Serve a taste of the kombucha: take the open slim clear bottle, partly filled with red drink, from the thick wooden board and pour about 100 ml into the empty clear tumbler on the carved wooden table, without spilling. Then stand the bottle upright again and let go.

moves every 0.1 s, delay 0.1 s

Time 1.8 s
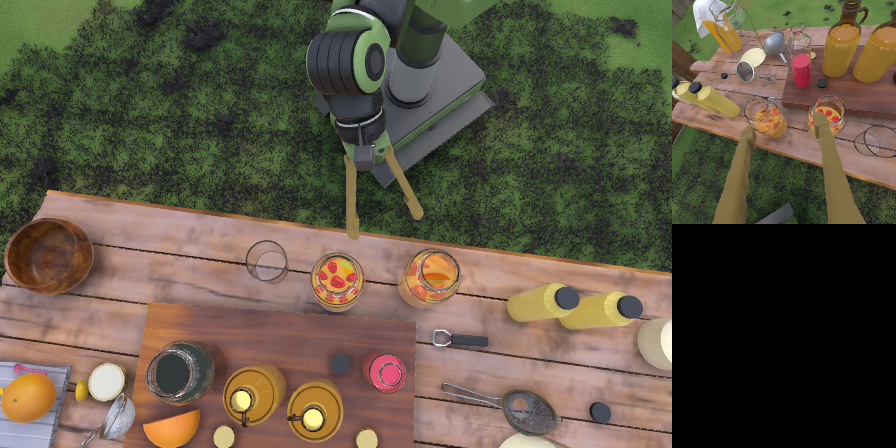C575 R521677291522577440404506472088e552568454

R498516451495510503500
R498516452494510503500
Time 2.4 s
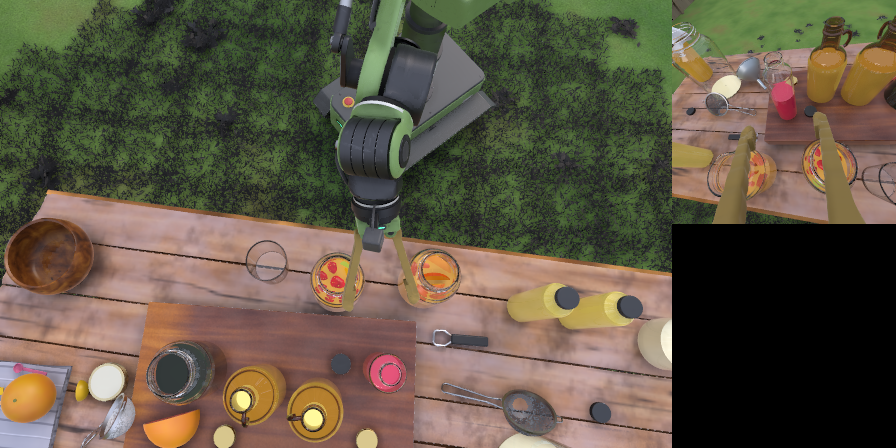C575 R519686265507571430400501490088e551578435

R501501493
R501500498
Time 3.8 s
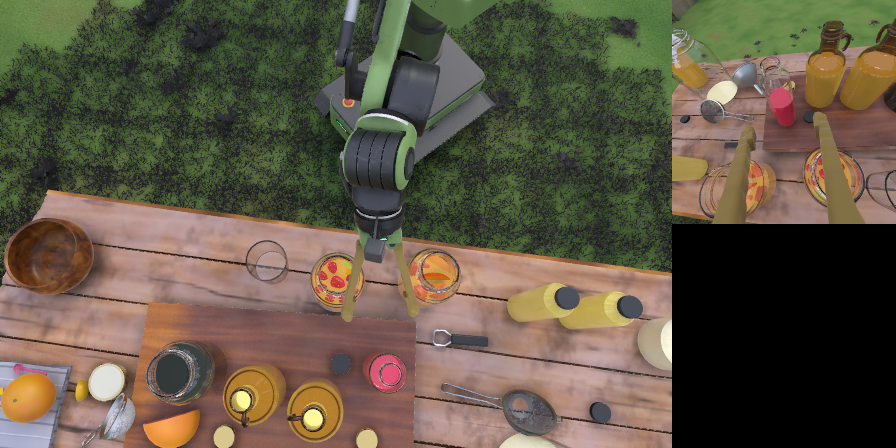C575 R519687263506570429400500492088e551579433

R502502492
R502505485
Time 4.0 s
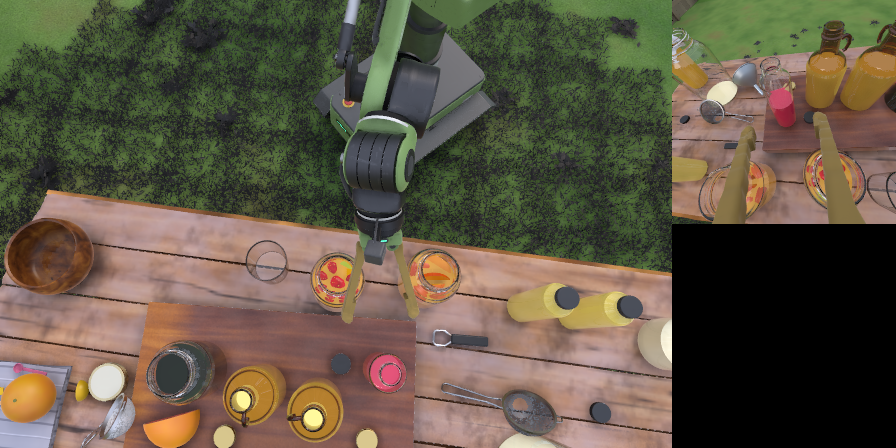C575 R520687261506570429400500492088e551580432

R503509479
R503516473
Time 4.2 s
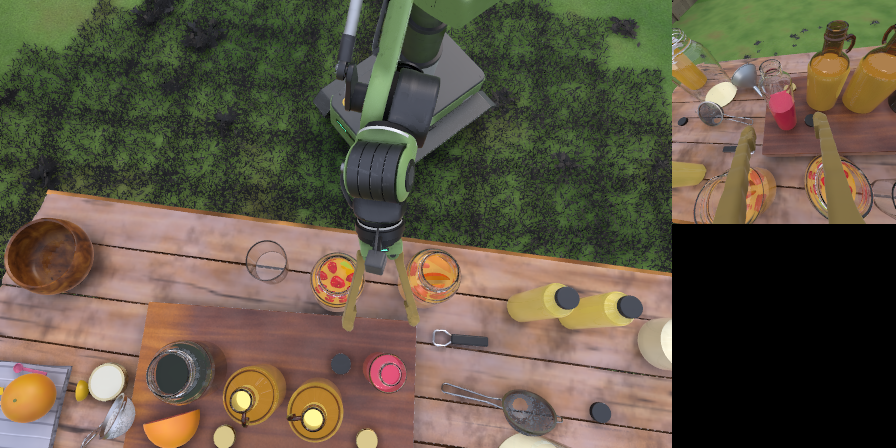C575 R520688258506570429400500492088e551581430

R503521470
R503523471
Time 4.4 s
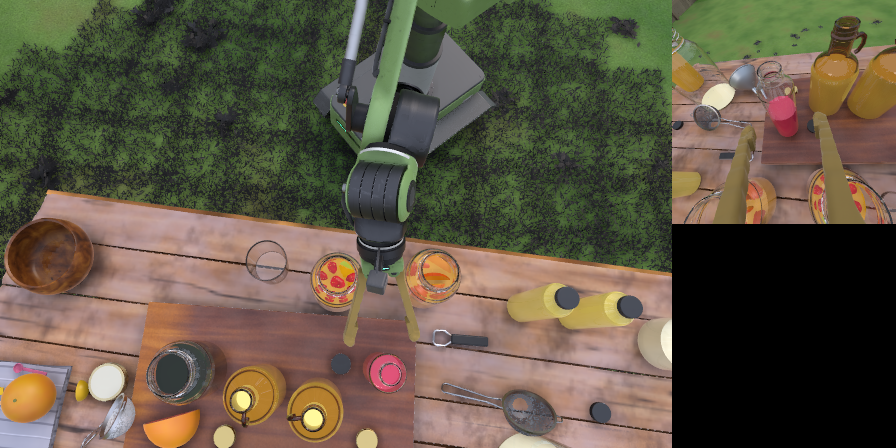C575 R521694250506570429400500492088e550588421

R503523475
R503519480
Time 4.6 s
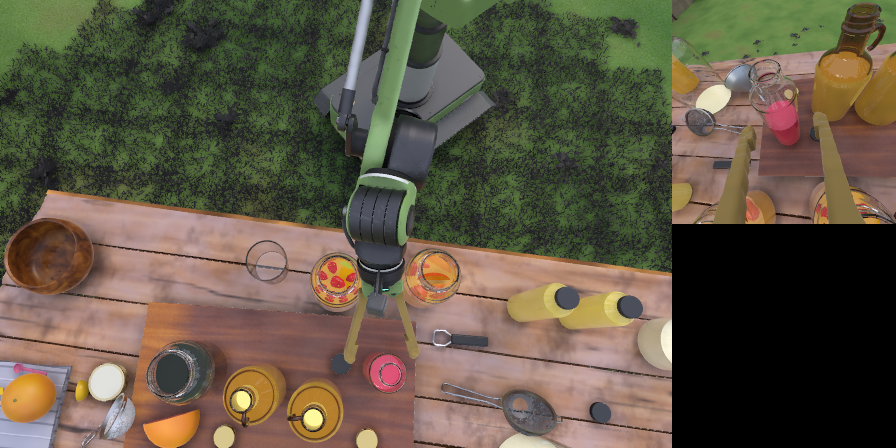C575 R521698245506570429400500492088e549590418

R502515485
R502510491
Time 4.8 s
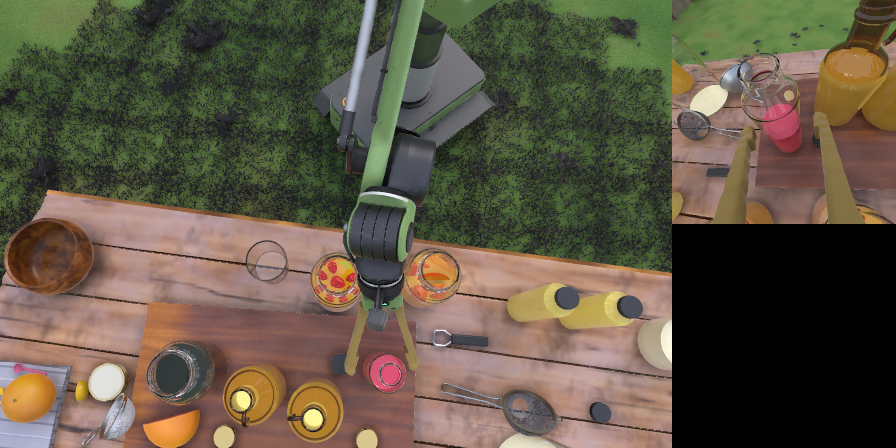C575 R521703240506570429400500492088e549596412

R502506495
R502502497
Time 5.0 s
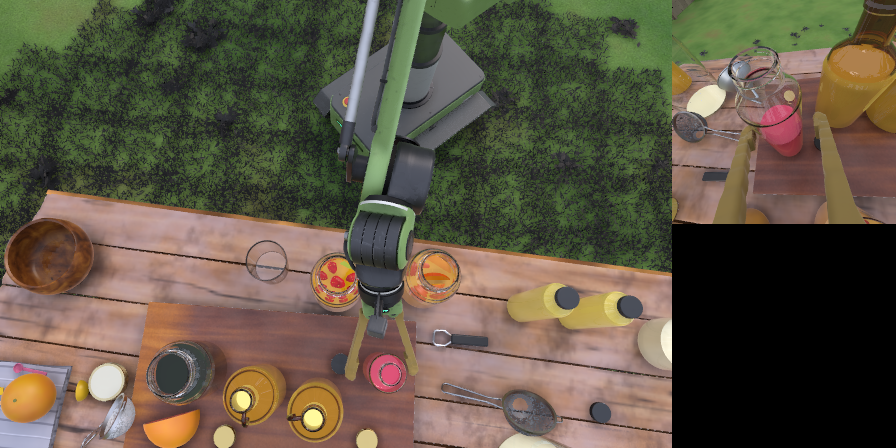C575 R521704239506570429400500492088e549597411

hold
hold
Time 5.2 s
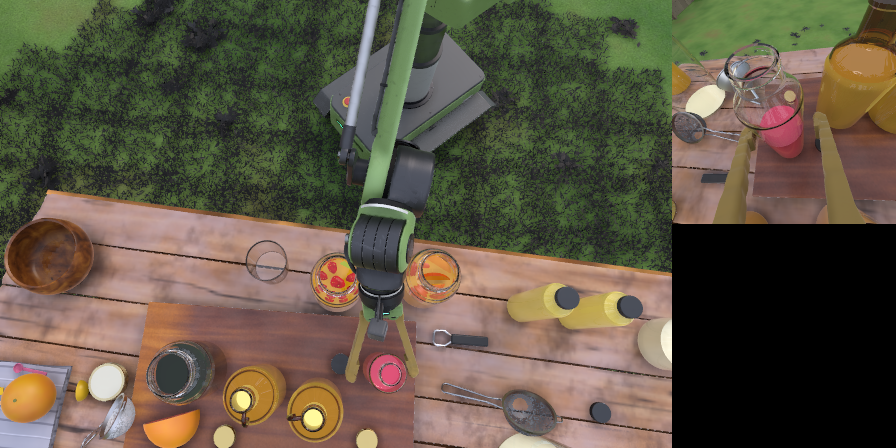C575 R522705239506570429400500492088e549598411

R500499501500500501460
R500499501500500501460
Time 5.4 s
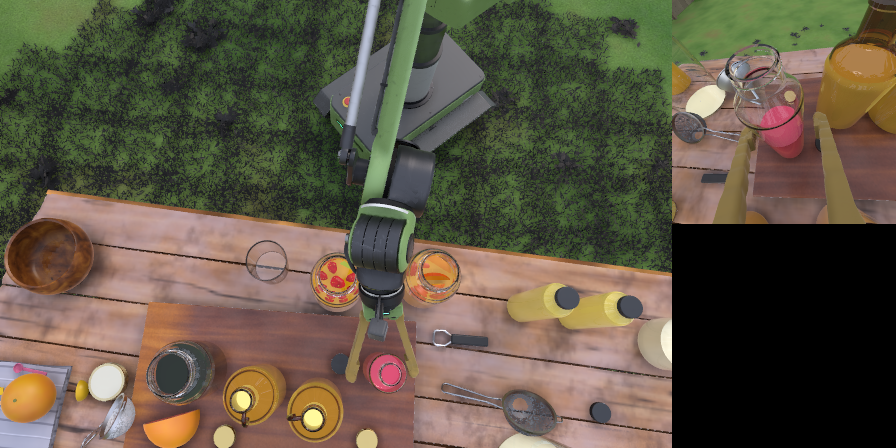C575 R522705239506570429400500492088e549598411

R501498501500500500460
R501498501500501500460
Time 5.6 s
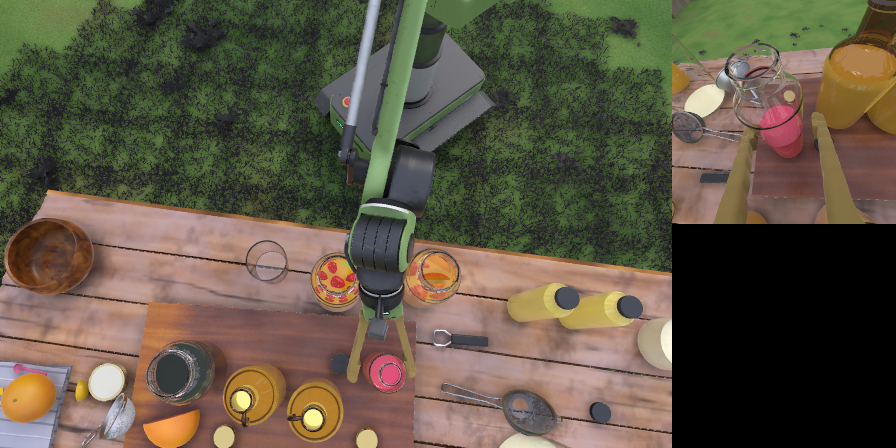C575 R521705239506570429400499492077e549598411

R501499500500501500467
R501499500500500500500
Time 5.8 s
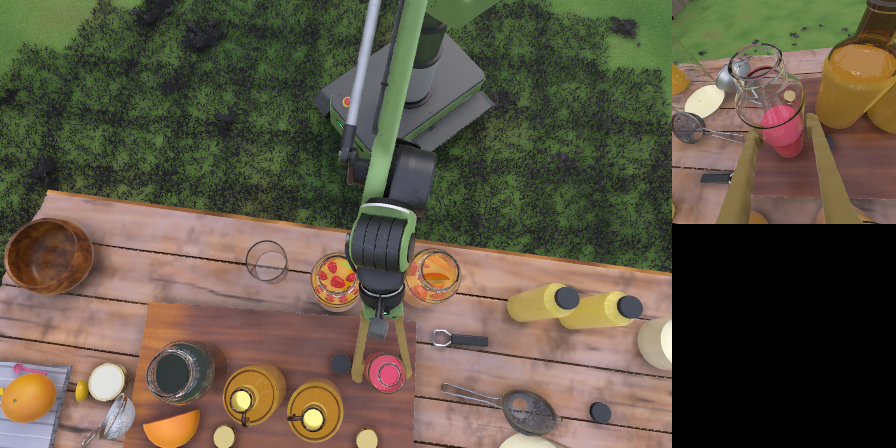C575 R522705239505570429400500492061e549598411

hold
hold
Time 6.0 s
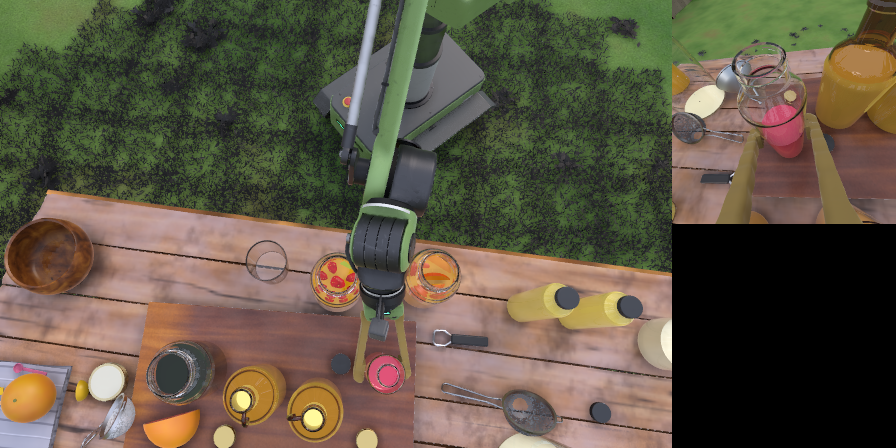C575 R522705239505570429400500492060e549598411

hold
hold
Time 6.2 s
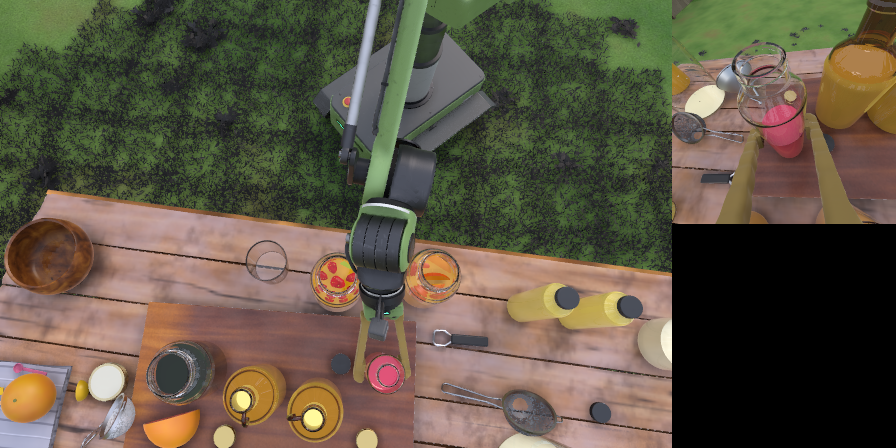C575 R522705239505570429400500492060e549598411

R501495501
R501490501
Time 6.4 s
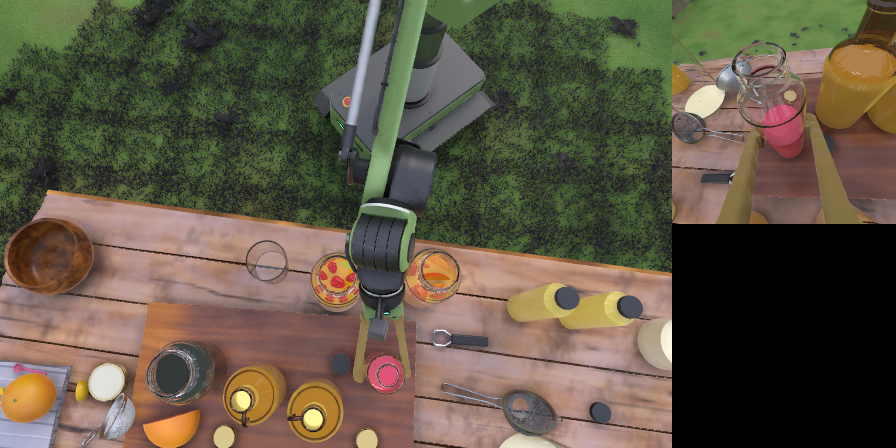C575 R522705239505570429400500492060e549598411

R501479501
R502470501
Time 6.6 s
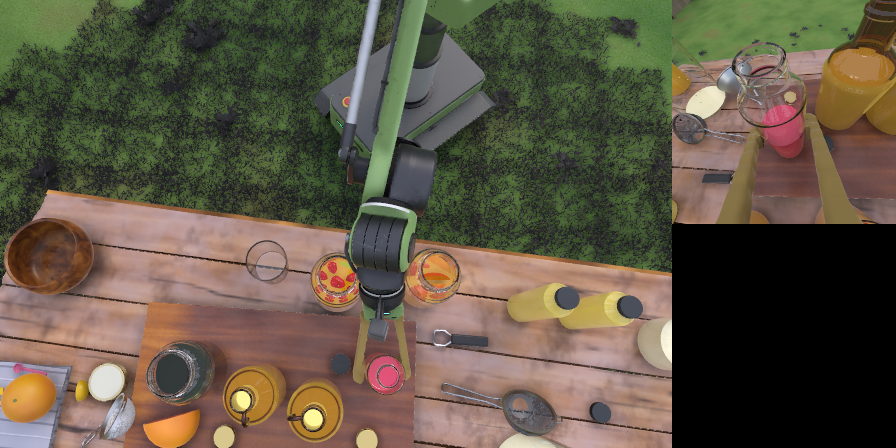C575 R521701239505571429400500492060e549596412

R501466501
R501468501
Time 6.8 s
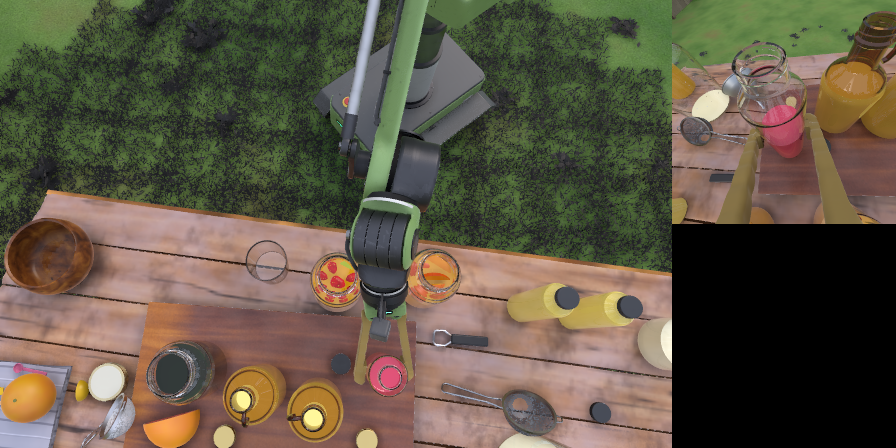C575 R522694239505571430400500492060e550594414

R501475502
R501484501
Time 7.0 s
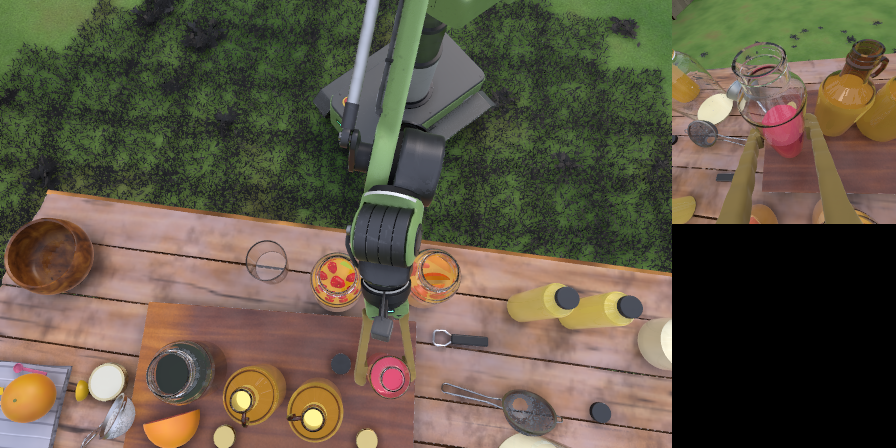C575 R521690239505571430400500492060e550593415

R501492501
hold
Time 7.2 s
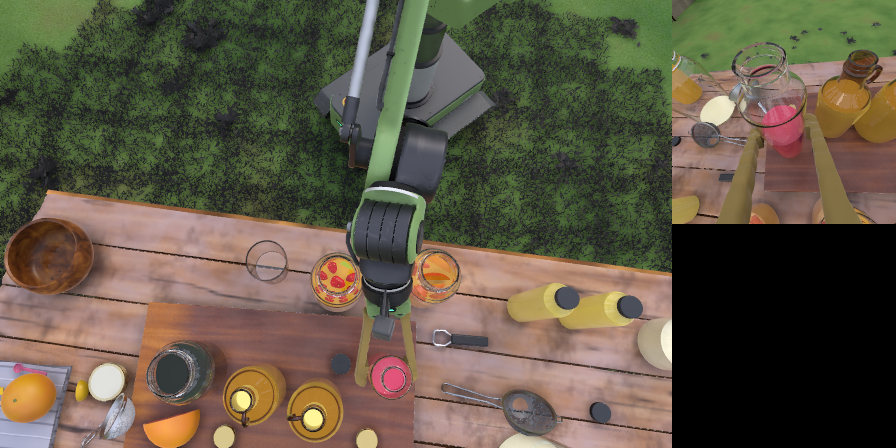C575 R521687239505571429400500492060e550592416

hold
hold
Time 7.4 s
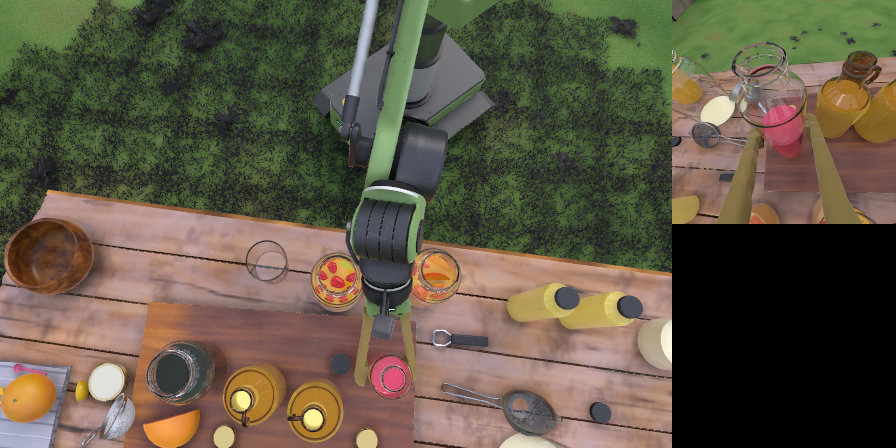C575 R521687239505570429400500492060e550592417

R499494503
R496489506500499500500
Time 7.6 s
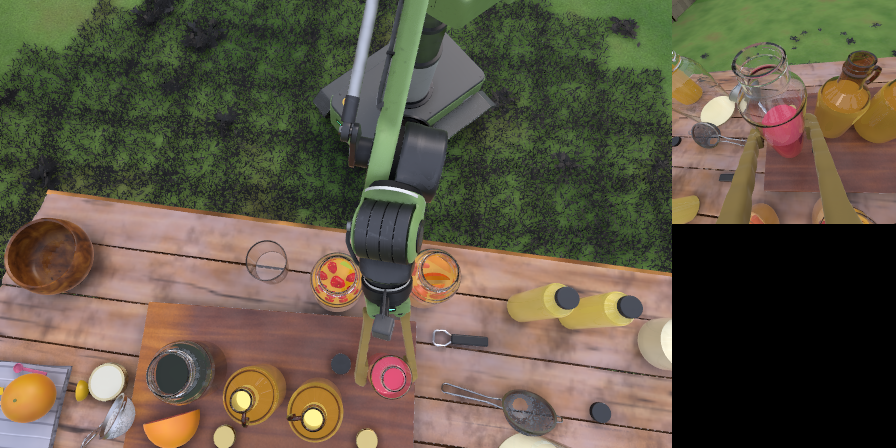C575 R521687239505571429400500492060e550592417

R490481510
R484475514499498500500
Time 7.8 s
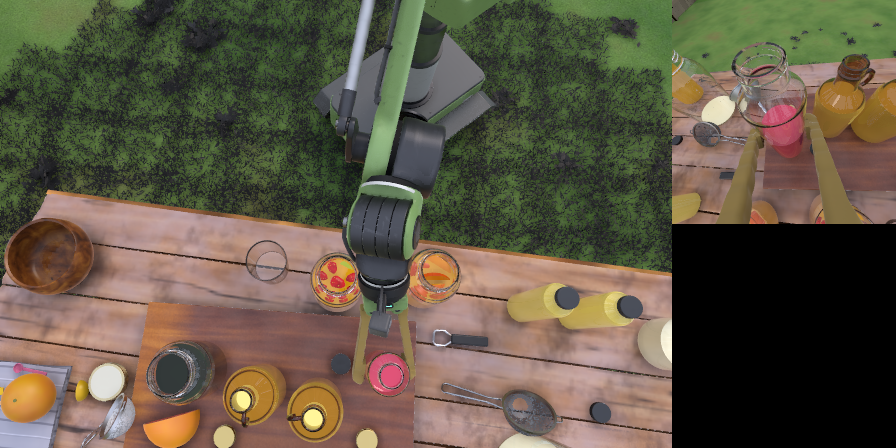C575 R520685240506571429400500491060e550591418

R475471518499497500500
R465470521499497501500
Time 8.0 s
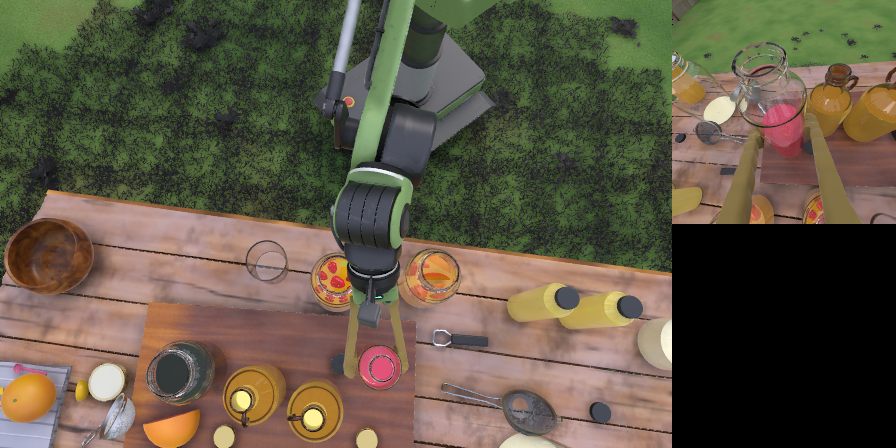C575 R516680243507570429401500490060e549589420

R457476521499496502500
R454484520499496504500
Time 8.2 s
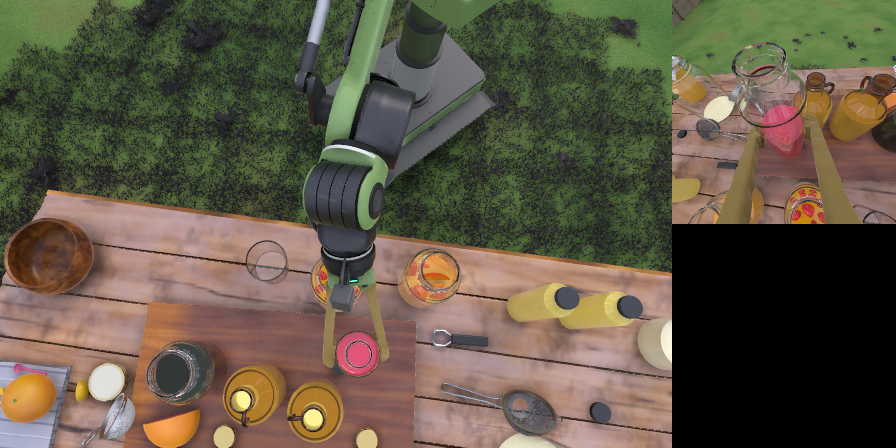C575 R507674248508570429401499487060e546586424

R452493520501497509500
R452500521502497514500
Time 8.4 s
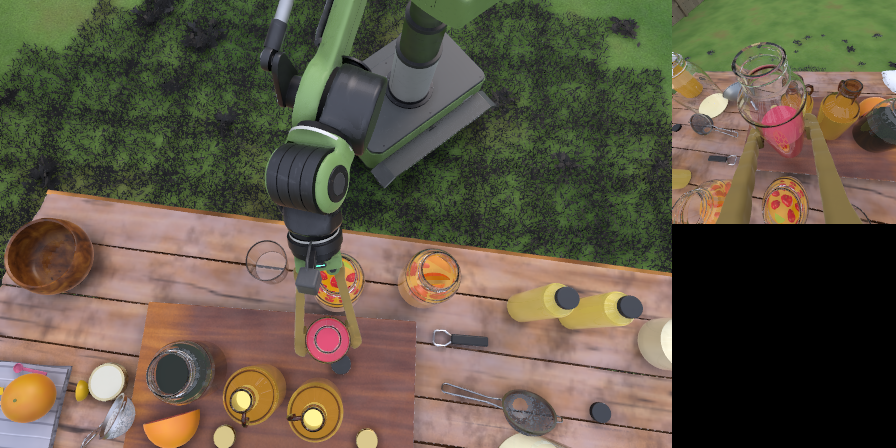C575 R496672252508570429401495484060e543585427

R456505521503497517500
R459509520504498518500
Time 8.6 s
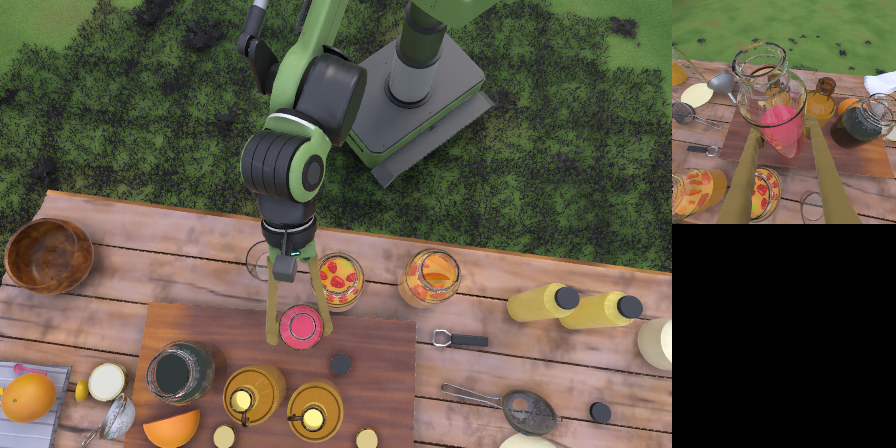C575 R486673256502572430403484481060e540584429

R463511520505499519500
R465513521505499519500
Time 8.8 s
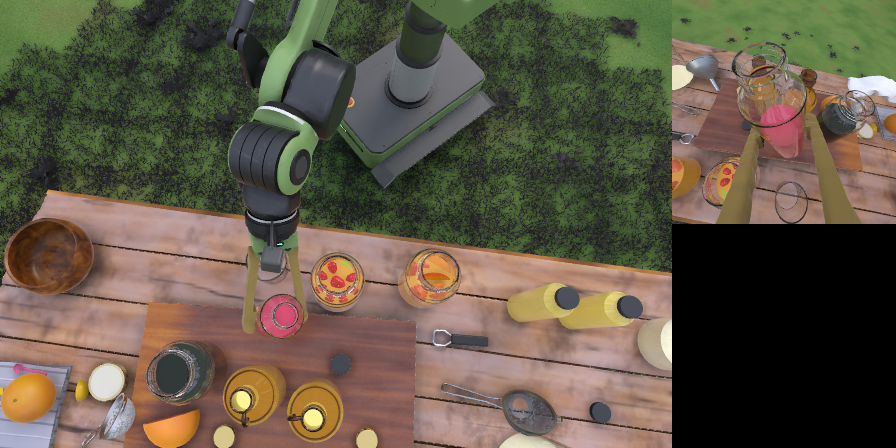C575 R477675260493574433406472479060e539584430

R466515522505499518500
R467517523505499518500
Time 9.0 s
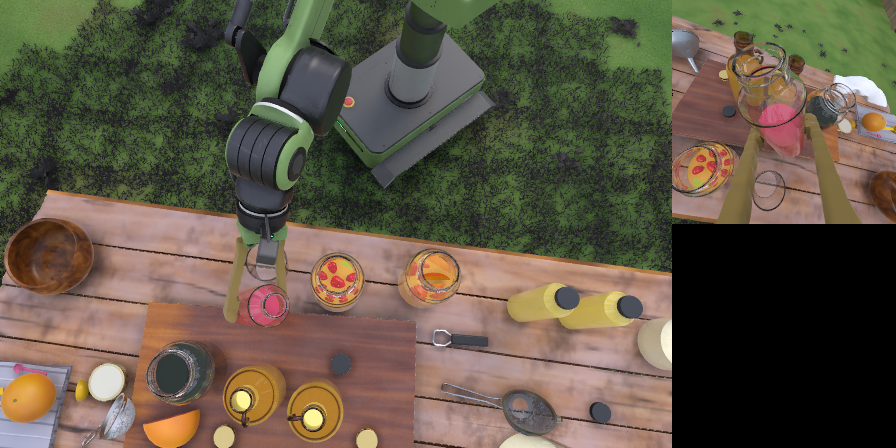C575 R469679265484574435411460477060e538583431

R467519525505499518500
R466521529505499519500
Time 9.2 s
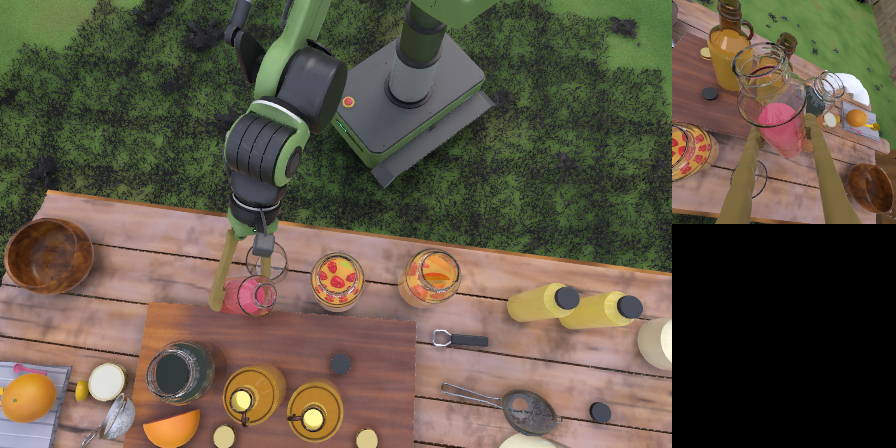C575 R462683269474574437418450474060e537583432

R466523530505499518500
R467524532505499517500
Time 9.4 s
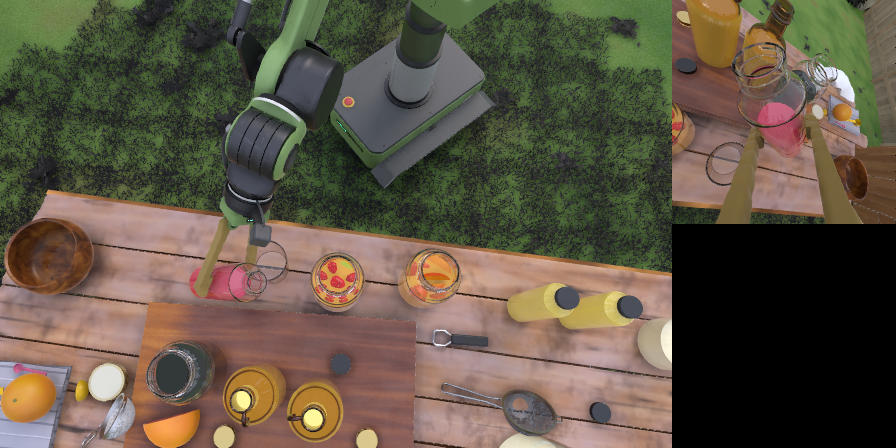C575 R452690277463571440428437471060e536583433

R469525533505499515500
R470525534505499514500
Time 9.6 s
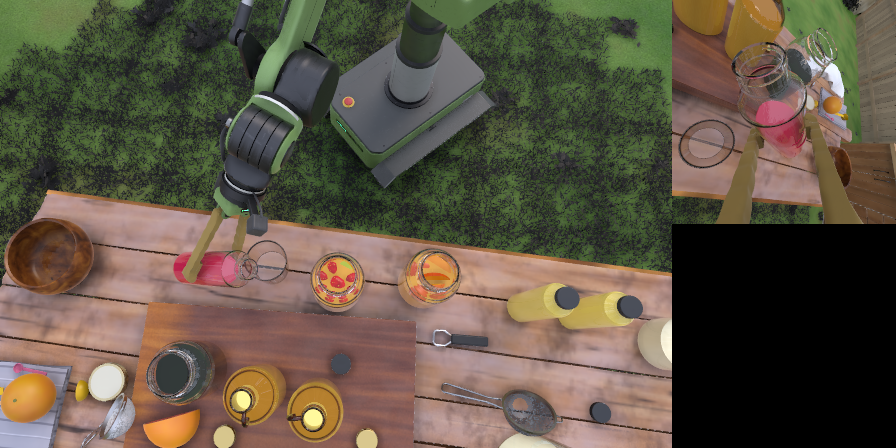C575 R446694282457569441434432469060e535583433

R476522530504500511500
R481517525503500508500
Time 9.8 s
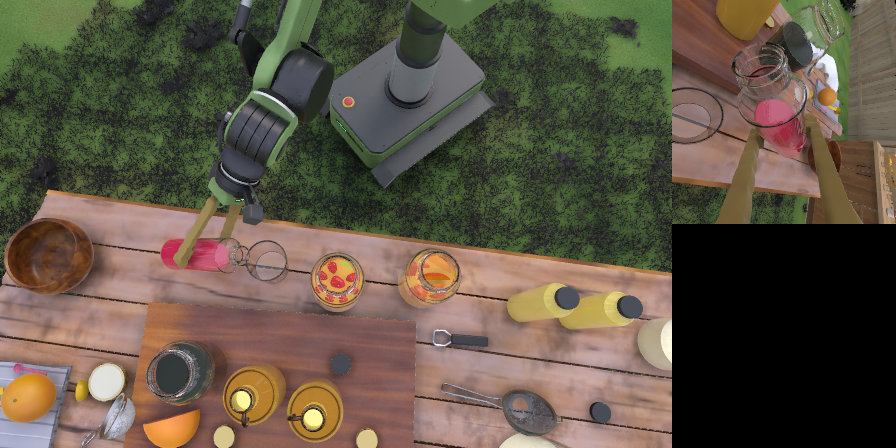C575 R440700289451566443441427466060e533584433

R488511518502500505500
R493506511501500503500
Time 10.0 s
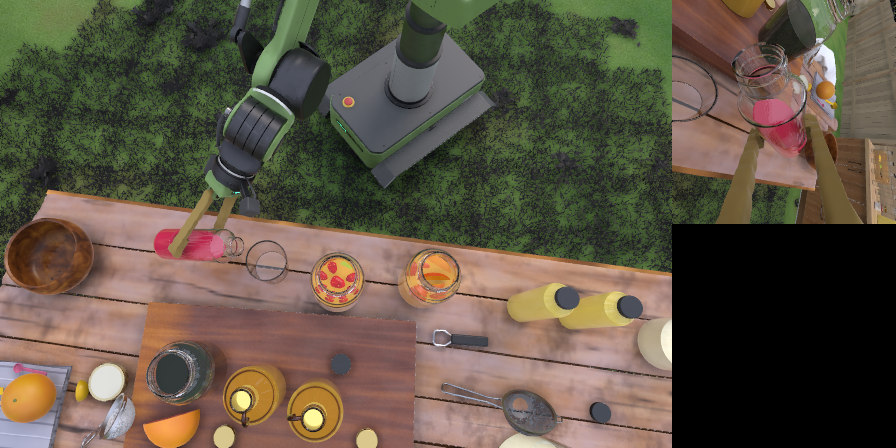C575 R436703294448564444445425465060e531584433

R498501505
hold
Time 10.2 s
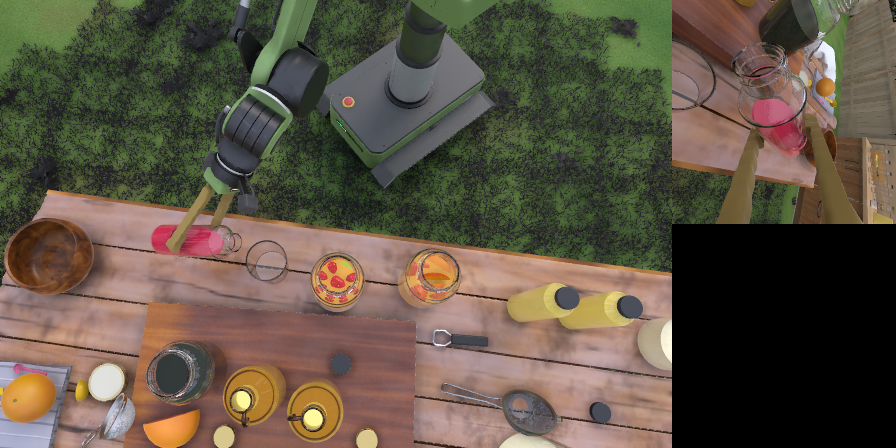C575 R434705296447564444446424465060e530585433

hold
hold
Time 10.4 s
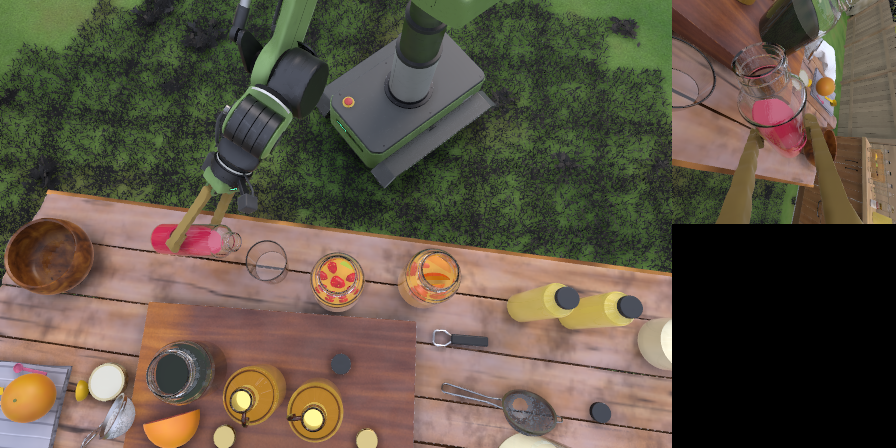C575 R434705296447564444446424464060e530585433

R502503501501500504500
R502510501502500507500
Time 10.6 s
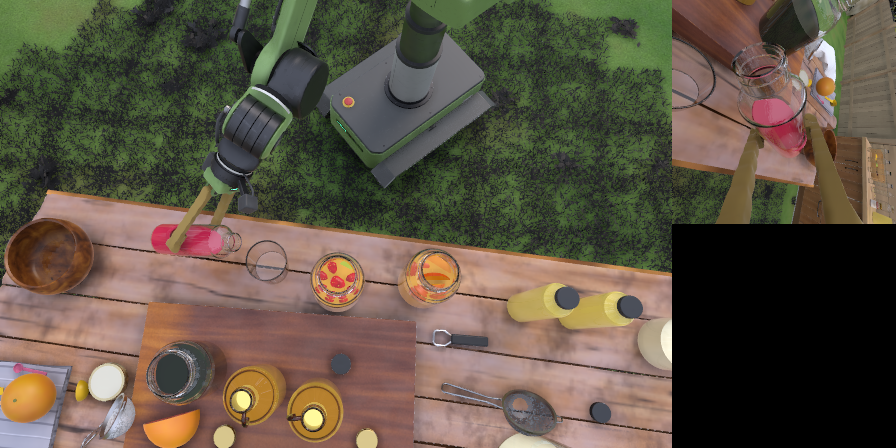C575 R434705296447564444446424464060e530585433

R503515499502501511500
R503516499503501514500
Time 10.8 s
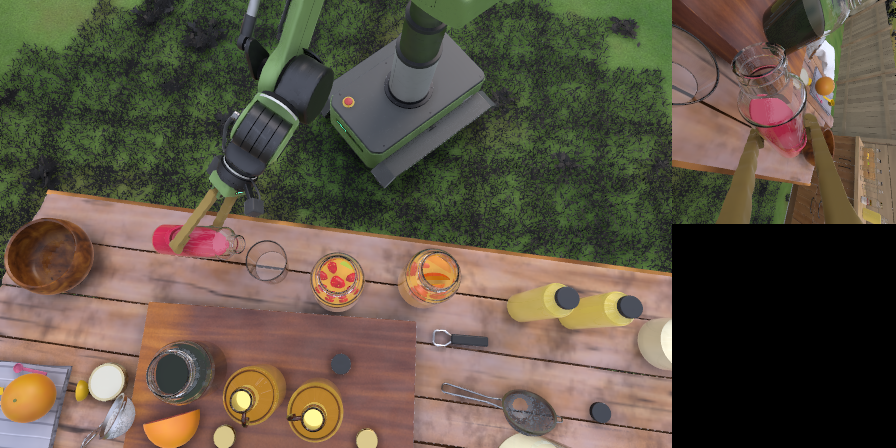C575 R434709296441559445453420463060e530587429

R503512499504500515500
R502506500504500515500
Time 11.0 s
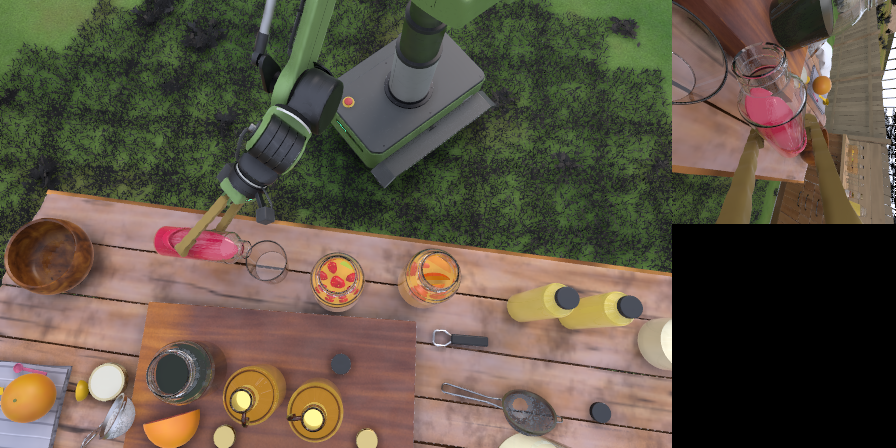C575 R435712295436555447460417462060e530589427

R502499500503501512500
R502495500502501510500
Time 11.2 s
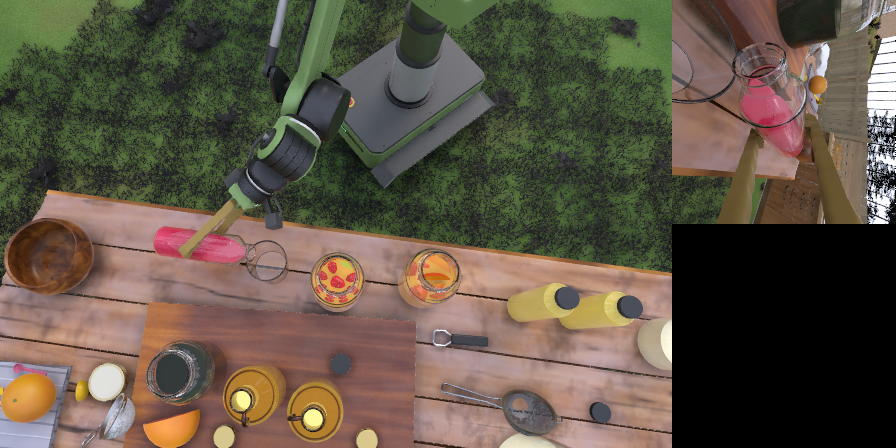C575 R435713295429548449471414459060e531592423

R501493500501500509500
R501493500501500507500
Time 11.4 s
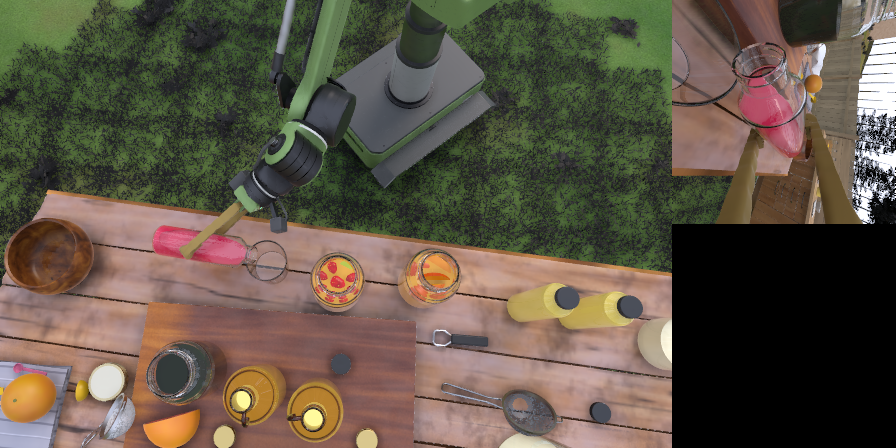C575 R435713295427545449475413458060e531593422

R501494501501500505500
R501495501501500504500
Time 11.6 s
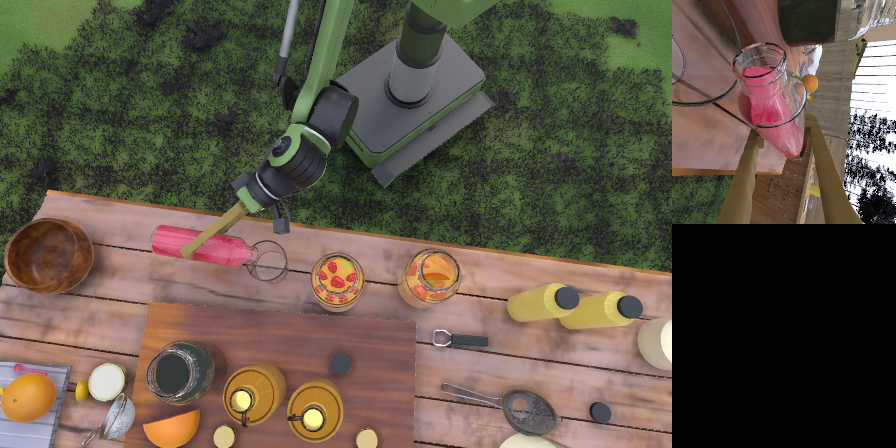C575 R435712295424542450480412457060e531594421

R501495501500500504500
R501495500500500503500
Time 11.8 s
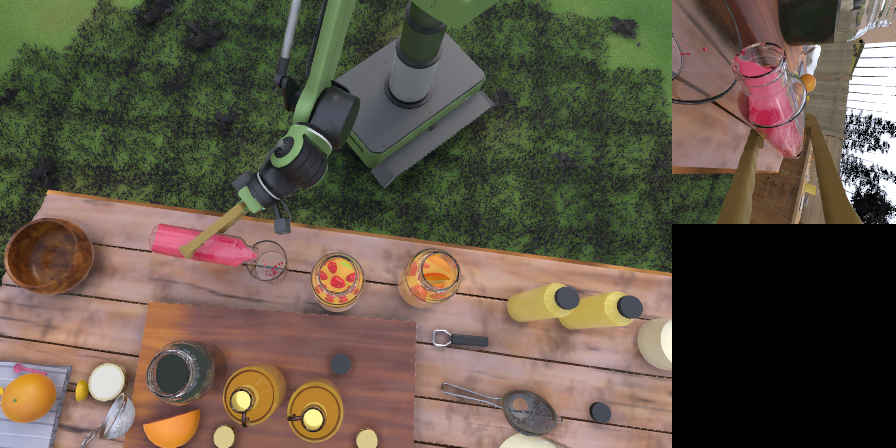C575 R435711295423540450482412457060e531594421

R501495501501500503500
R501496501501500503500
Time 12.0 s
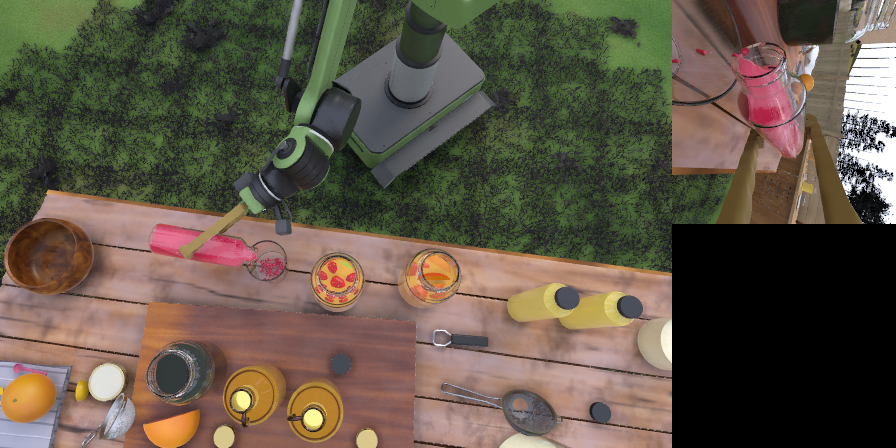C575 R435710295422538450484411456060e532594420

R502496501500500503500
R501495501500500502500
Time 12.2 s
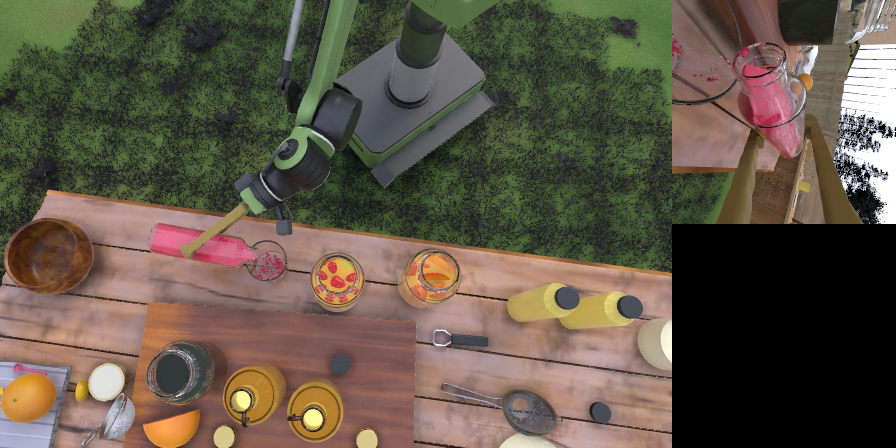C575 R435710295422537450486411456060e532594420

R501495501500500502500
R501496501500500502500
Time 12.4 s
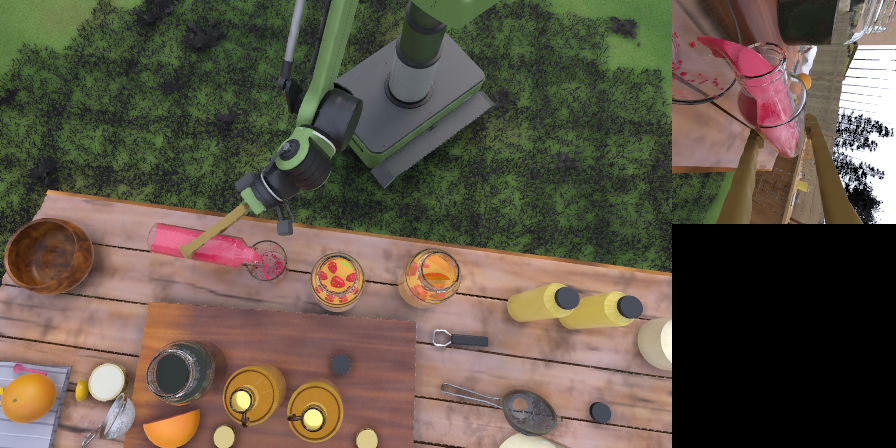C575 R435710295421536450487411456060e532594420

R502497501500500503500
R502496501
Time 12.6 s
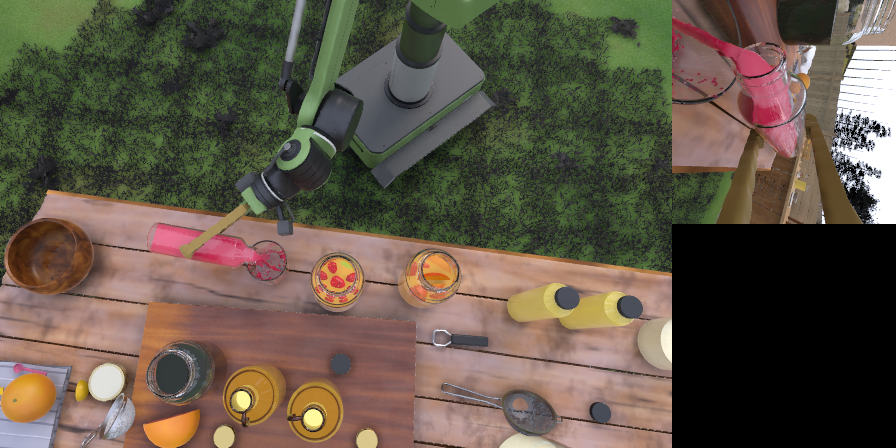C575 R435709295421534450489411456060e532595420

R502496501501500502500
R501496501501500502500
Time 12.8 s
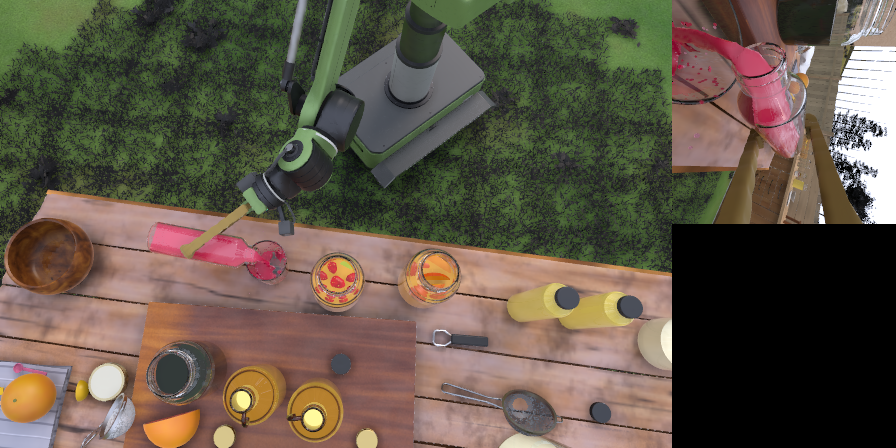C575 R435709295420534450490411455060e532595419

R501496501500500502500
R501497501500500502500
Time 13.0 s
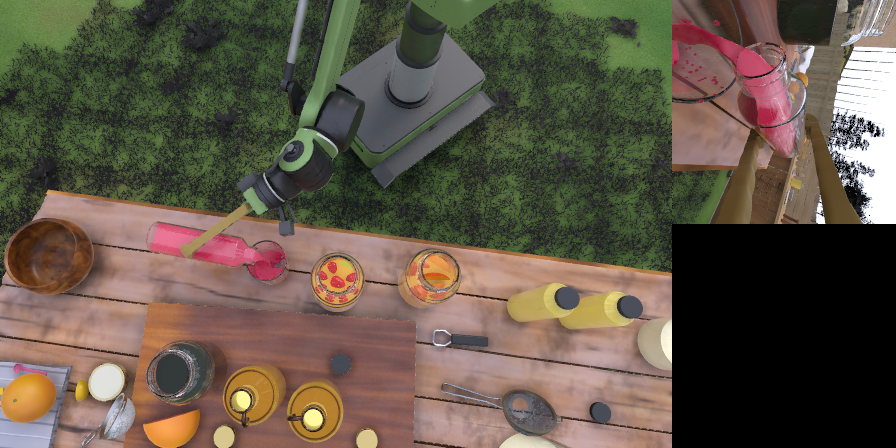C575 R435709295420533450491411455060e532595419

R502497501
R502497500500500501500
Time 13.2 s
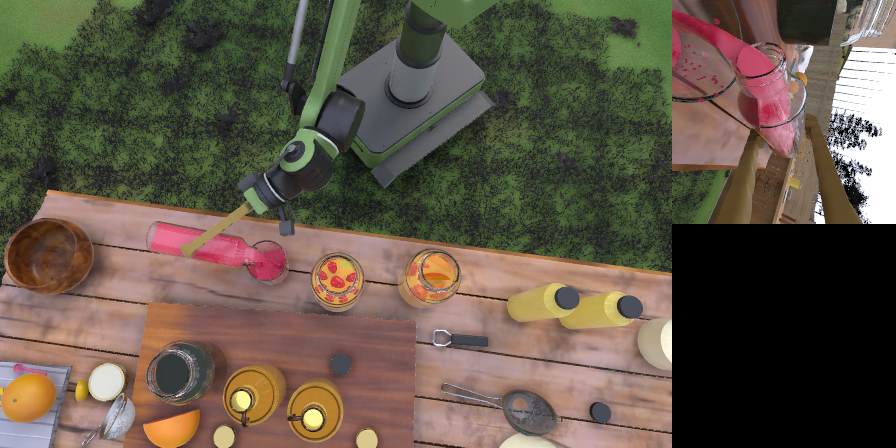C575 R435709295419532450493411455060e532595419

R501496501500500501500
R501497501500500501500
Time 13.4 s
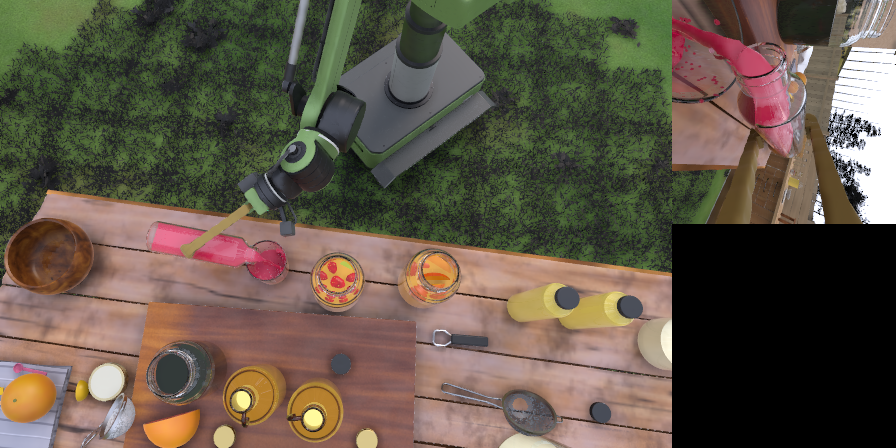C575 R435708295419531450493411455060e532595419

R502497501500500501500
R502497500500500501500
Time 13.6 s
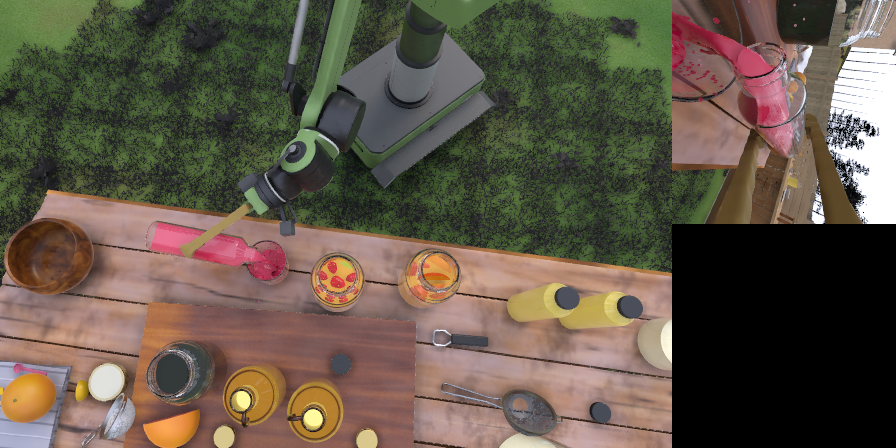C575 R435708295419531450494411455060e532595419

R501497500500501501500
R501497501
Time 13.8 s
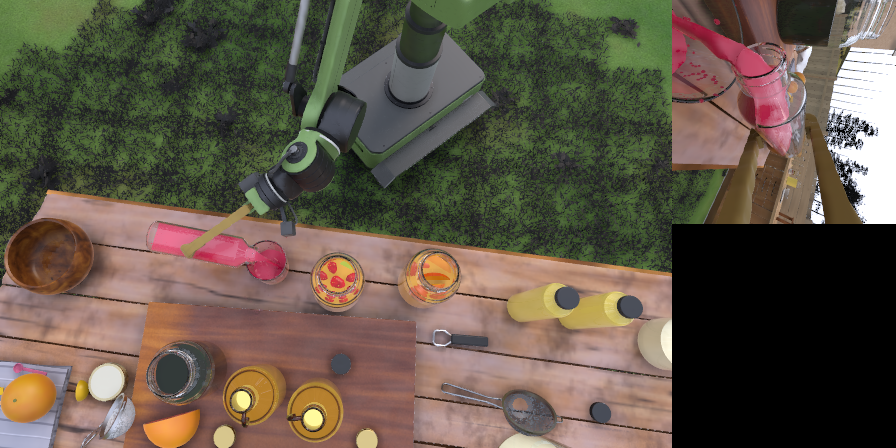C575 R435708295419530450494411455060e532595419

R502497501500500501500
hold
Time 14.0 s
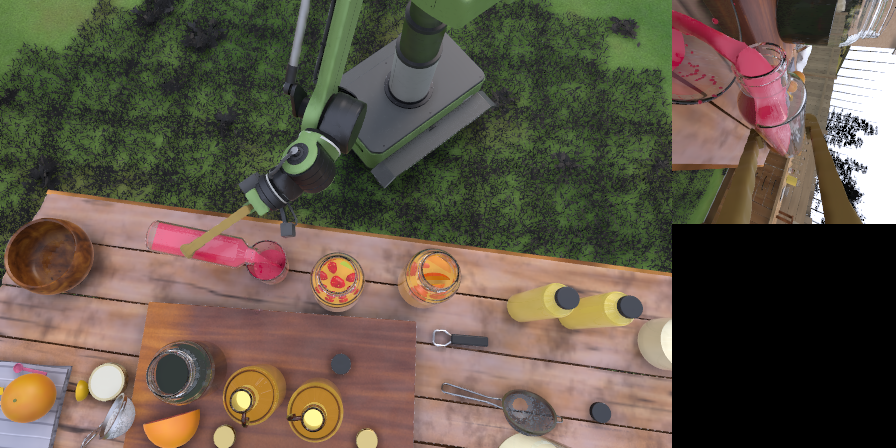C575 R435708295418530451494411455060e532595419

hold
hold
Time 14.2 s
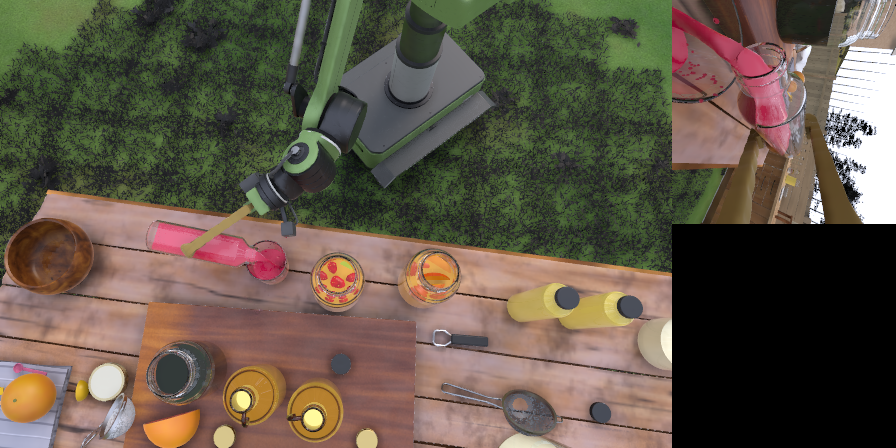C575 R435708295418530451495411455060e532595419

R501499501500500498500
R501501501499500496500
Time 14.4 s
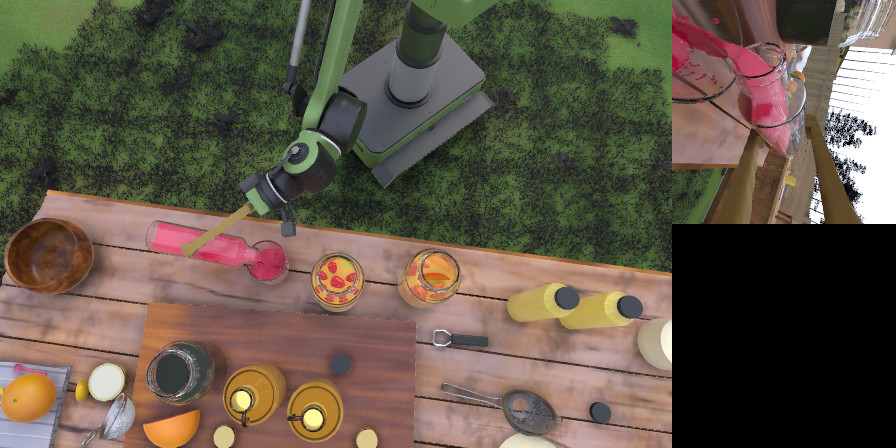C575 R435708295418530451495411455060e532595419

R500505501498500492500
R501508501497500487500
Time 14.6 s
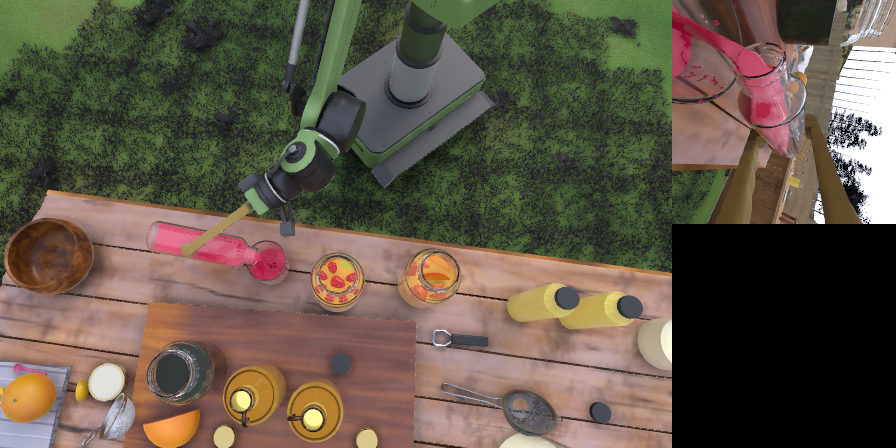C575 R435709295420534450489411456060e532595419

R501509501497500484500
R502508501497500483500
